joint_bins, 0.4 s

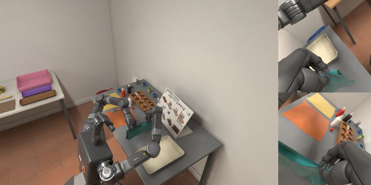R joints 113 5 -71 59 108 -79 -32, 568 94 170, 0 1 -100, 1 100 1, 0, tips 15 43 122, 21 58 125, 4 57 125, -12 53 122, -28 54 109. L joints 119 51 -76 118 124 -71 -19, 385 95 169, 0 -3 -100, 0 100 -3, 0, tips 16 -45 122, 21 -58 125, 4 -58 124, -12 -54 122, -27 -56 109. Torso joints 135. Base. Camera -30 -863 1281, 39 72 -58, 87 -49 -2

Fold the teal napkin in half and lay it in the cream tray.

126 140 133 120 130 117 110 0 128 128 128 128 128 128 128 127 128 128 128 128 128 128 128 130 98 121 109 118 136 136 0 128 128 128 128 128 128 128 128 128 128 128 128 128 128 128 128 128 128 128
